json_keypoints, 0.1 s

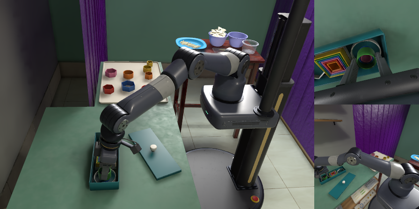R 632 422 43, 18 -1 -98, 2 100 -1, 41. Base. Camera 581 1075 754, -14 -82 -56, -99 13 6
{"arm": {"points": [610.4, 423.3, 161.3, 631.7, 391.8, 43.4, 633.0, 452.6, 43.1]}, "base": [0.0, 0.0, 0.000]}

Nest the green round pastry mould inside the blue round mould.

{"arm": {"points": [610.1, 423.5, 155.9, 631.4, 396.9, 38.0, 632.5, 447.9, 37.7]}, "base": [0.1, -0.2, 0.000]}
